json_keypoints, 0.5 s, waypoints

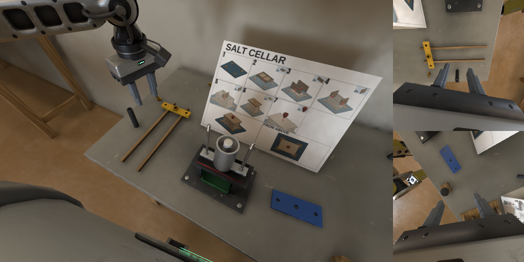R 299 -300 290, 0 0 -100, 92 -39 0, 70. L 401 278 206, 0 0 -100, -92 40 0, 41. Base. Head 20 52. Camera 110 26 510, 58 21 -79, 34 -94 0
{"right": {"points": [298.8, -300.5, 410.2, 257.6, -282.6, 290.2, 340.7, -317.3, 290.3]}, "left": {"points": [401.2, 278.3, 326.1, 373.2, 290.3, 206.1, 428.9, 265.9, 206.1]}, "base": [0.0, 0.0, 0.000], "head": [0.349, 0.907]}

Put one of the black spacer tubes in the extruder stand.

{"right": {"points": [299.0, -300.4, 410.2, 257.7, -282.6, 290.2, 340.8, -317.4, 290.3]}, "left": {"points": [430.6, 394.0, 247.9, 401.2, 406.9, 127.9, 460.5, 380.9, 128.0]}, "head": [0.348, 0.906]}
